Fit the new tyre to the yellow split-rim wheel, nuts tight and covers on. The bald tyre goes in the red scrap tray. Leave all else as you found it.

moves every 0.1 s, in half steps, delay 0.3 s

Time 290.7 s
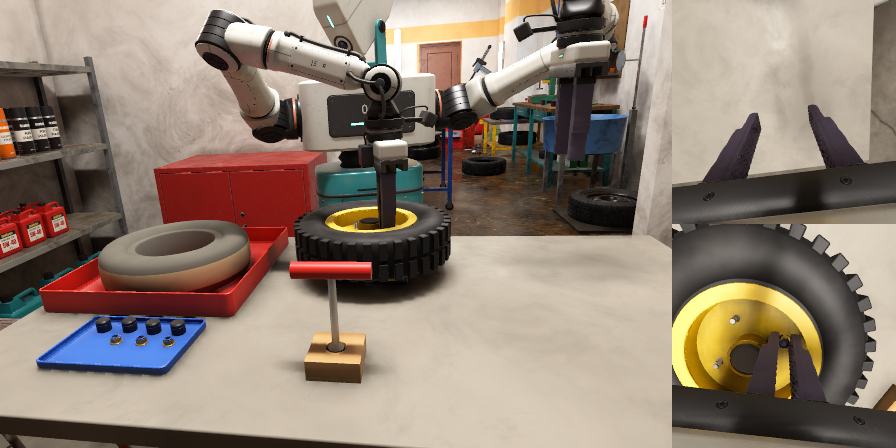C517 R520565443500600500513500401014e451475462 L597532436500600500516500599062e635481498

hold
hold
R500500500500500500503
R498500504502500501492
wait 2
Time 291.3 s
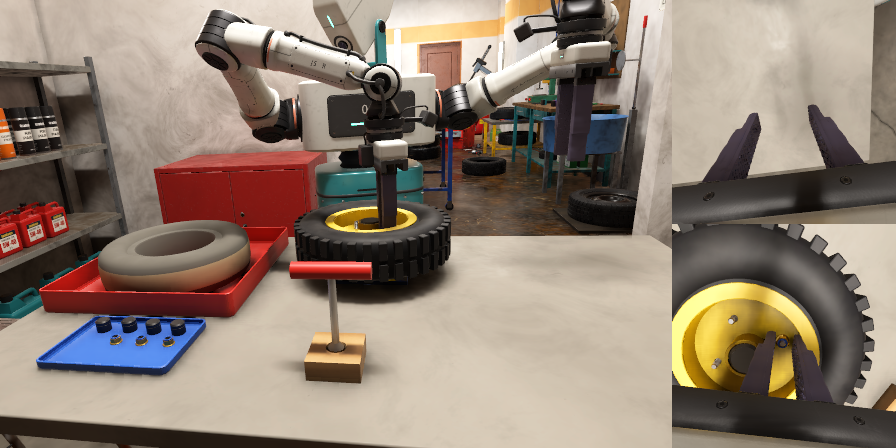C517 R520565442501600500513500401022e450475462 L597532436500600500516500599062e635481498

R497484501499496502500
R494466500499488502500
R478448491500470500500
R456448480500452500508
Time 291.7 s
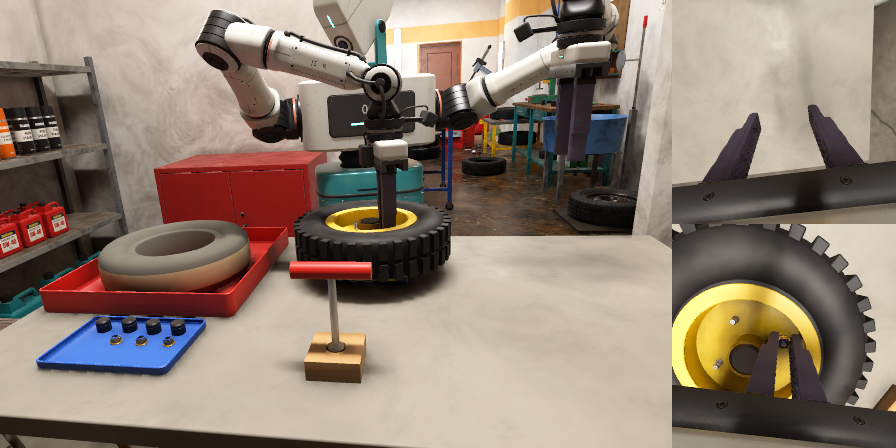C517 R520564443500600500514500401015e451474462 L597532436500600500516500599062e635481498

R430470469502438501500
R416490463502430501500e428522507
R410500461500422500500e429526510
R412500462499418502500e433530510
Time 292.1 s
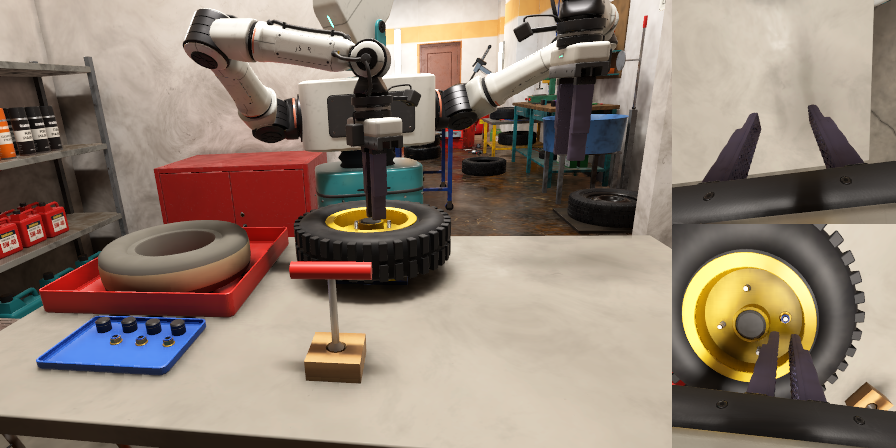C517 R510554438500600500546500411014e440475464 L597532436500600500516500599062e635481498

R416500463499414502500e442532511
R417502464499412502500e447530513
R419506465499412502500e452530513
R421508466499410502500e458528513
